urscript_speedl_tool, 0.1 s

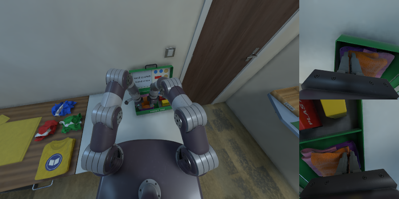R 15 769 486, -11 99 -7, 20 -5 -98, 10. L -84 768 463, 13 99 -1, -20 3 98, 10. Base. Head 0 54. Camera 842, 0 81 58, 100 0 0

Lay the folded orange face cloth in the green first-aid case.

speedl(in_tool([0.002, 0.006, 0.016, 0.00, 0.00, 0.00]), a=5) # right
rq_move(233) # right
speedl(in_tool([0.003, -0.006, 0.016, 0.03, 0.00, 0.00]), a=5) # left
rq_move(232) # left
set_base([0.000, 0.000, 0.00])
set_head([0.00, 0.00])
